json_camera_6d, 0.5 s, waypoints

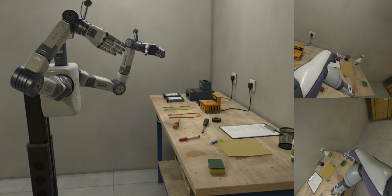R -126 -238 1336, 75 33 58, 45 39 -80, 96, tips 15 -12 123, 21 106 124, 4 106 125, -13 107 122, -28 104 102. L 50 -282 1941, 25 57 -78, -97 12 -23, 96, tips 15 12 123, 21 -106 124, 4 -106 125, -13 -107 122, -28 -104 102. Base. Camera 1543, -3 -97 -22
{"right": {"position": [-0.126, -0.238, 1.336], "rotation": [0.489, -0.860, -0.146, 0.450, 0.392, -0.802], "gripper": 0.096, "thumb": [0.015, -0.012, 0.123], "index": [0.021, 0.106, 0.124], "middle": [0.004, 0.106, 0.125], "ring": [-0.013, 0.107, 0.122], "little": [-0.028, 0.104, 0.102]}, "left": {"position": [0.050, -0.282, 1.941], "rotation": [0.040, -0.814, -0.580, -0.966, 0.116, -0.230], "gripper": 0.096, "thumb": [0.015, 0.012, 0.123], "index": [0.021, -0.106, 0.124], "middle": [0.004, -0.106, 0.125], "ring": [-0.013, -0.107, 0.122], "little": [-0.028, -0.104, 0.102]}, "base": [0.000, 0.000, 0.000]}

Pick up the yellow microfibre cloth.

{"right": {"position": [-0.123, -0.237, 1.337], "rotation": [0.491, -0.859, -0.145, 0.450, 0.393, -0.802], "gripper": 0.096, "thumb": [0.015, -0.012, 0.123], "index": [0.021, 0.106, 0.124], "middle": [0.004, 0.106, 0.125], "ring": [-0.013, 0.107, 0.122], "little": [-0.028, 0.104, 0.102]}, "left": {"position": [0.053, -0.281, 1.942], "rotation": [0.043, -0.814, -0.579, -0.967, 0.113, -0.230], "gripper": 0.096, "thumb": [0.015, 0.012, 0.123], "index": [0.021, -0.106, 0.124], "middle": [0.004, -0.106, 0.125], "ring": [-0.013, -0.107, 0.122], "little": [-0.028, -0.104, 0.102]}, "base": [0.144, 0.001, -0.004]}
